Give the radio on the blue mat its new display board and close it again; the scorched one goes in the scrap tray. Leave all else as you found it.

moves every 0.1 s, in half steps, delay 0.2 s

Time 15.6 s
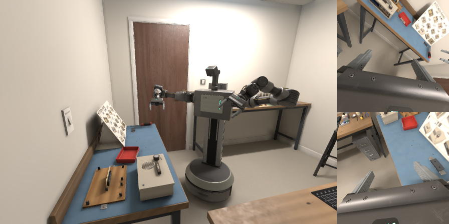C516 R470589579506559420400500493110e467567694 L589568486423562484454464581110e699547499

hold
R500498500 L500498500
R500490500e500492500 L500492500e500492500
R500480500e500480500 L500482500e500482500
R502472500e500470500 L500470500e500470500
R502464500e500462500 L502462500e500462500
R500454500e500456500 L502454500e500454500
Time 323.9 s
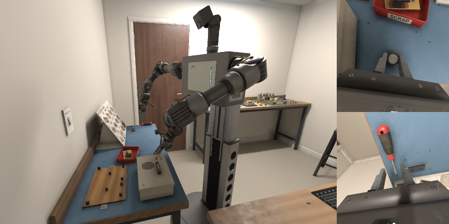C516 R431611589481598495525500403040e477495615 L475630457442582499498500600030e510545397

L503452484
L506438460500500500500
L507430436
L510432416
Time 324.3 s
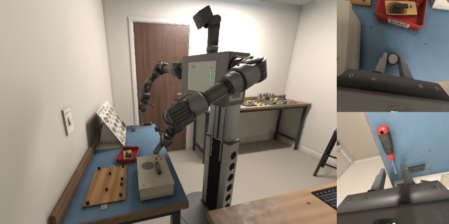C516 R431612589481598495525500403040e477495615 L476622455443582499498500600030e510543393

L510440408e512444414
L510456404
L510470408
L509484422
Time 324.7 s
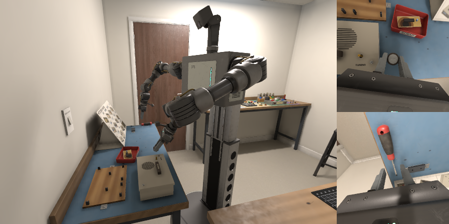C516 R431612589481598495525500403040e477496615 L477611441443582499498500600030e512536382

L507488438
L504492460
L503496474
R500500502
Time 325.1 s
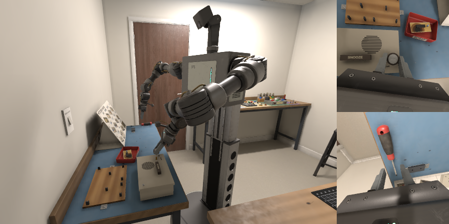C516 R431611589481598495525500403040e477496615 L479606426443582499498500600030e520530365

hold
L500500500
hold
hold
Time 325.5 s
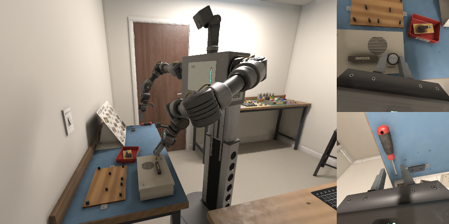C516 R431611589481598495525500403040e477495615 L479606422443582499498500600030e523529362

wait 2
L500506500
L500514498
L500520498
L500520498
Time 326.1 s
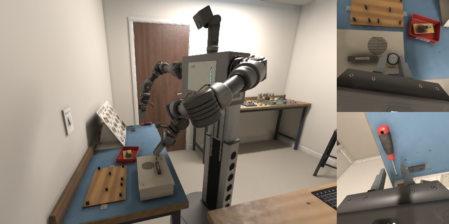C516 R431611589481598495525500403040e477495615 L479607422443582499498500600030e524531361

L500520500
L502520500
L500514500
hold
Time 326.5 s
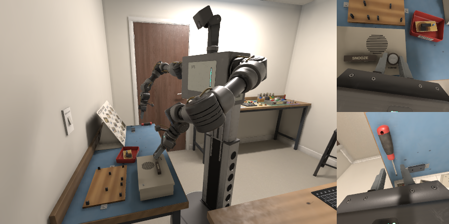C516 R431611589481598495525500403040e477495615 L479610422443582499498500600030e525533361

hold
hold
L502504498
L502508498
L500514498
